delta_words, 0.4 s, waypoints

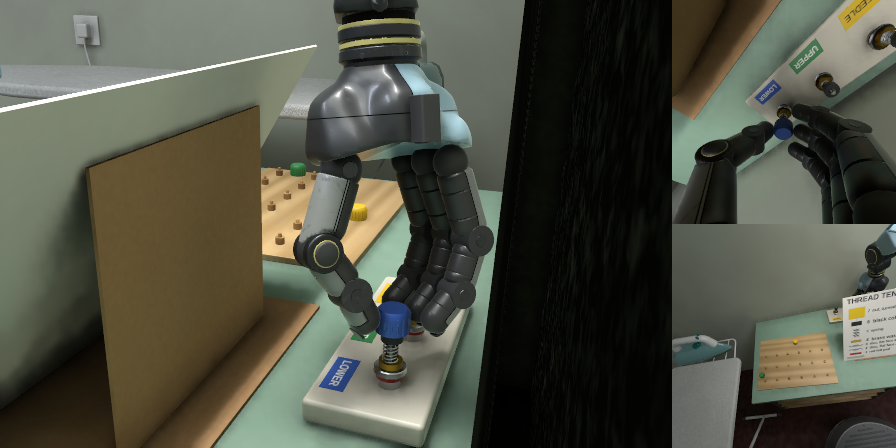R 48 222 449, 8 98 -19, 91 0 42, 25, tips 0 -25 176, 30 18 177, 0 23 178, -30 17 177. Camera 1077, 1 34 94, 100 -2 0

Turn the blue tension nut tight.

R left 1 near 1 ccw 36 open 10t500494499i500508500m500504500r500509500
